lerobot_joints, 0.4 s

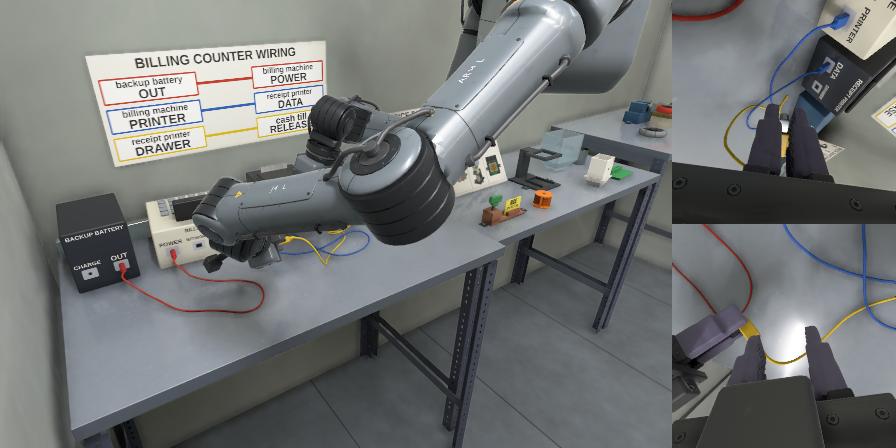R joints 12 -3 -38 102 -31 -98 97, 431 53 165, 32 7 -95, -43 -88 -21, 40. L joints 45 40 -68 75 -52 24 -46, 484 109 112, -3 -83 -56, 39 -53 76, 12. Torso joints 587. Base. Camera 250 851 560, 12 -88 -46, -99 -13 -1
{"right_j1.pos": 11.8, "right_j2.pos": -3.4, "right_j3.pos": -38.5, "right_j4.pos": 102.0, "right_j5.pos": -30.5, "right_j6.pos": -97.5, "right_j7.pos": 96.6, "right_grip.pos": 42, "left_j1.pos": 44.7, "left_j2.pos": 40.4, "left_j3.pos": -67.7, "left_j4.pos": 75.1, "left_j5.pos": -51.8, "left_j6.pos": 24.4, "left_j7.pos": -46.3, "left_grip.pos": 12, "t1.pos": 587.3, "forward.pos": 0.0, "left.pos": 0.0, "turn_left.pos": 0.0}

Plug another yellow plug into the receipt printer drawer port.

{"right_j1.pos": 10.2, "right_j2.pos": -4.1, "right_j3.pos": -37.9, "right_j4.pos": 103.9, "right_j5.pos": -31.4, "right_j6.pos": -98.1, "right_j7.pos": 94.4, "right_grip.pos": 42, "left_j1.pos": 49.5, "left_j2.pos": 34.6, "left_j3.pos": -74.5, "left_j4.pos": 64.3, "left_j5.pos": -54.5, "left_j6.pos": 40.3, "left_j7.pos": -62.6, "left_grip.pos": 0, "t1.pos": 587.3, "forward.pos": 0.0, "left.pos": -0.1, "turn_left.pos": 0.0}
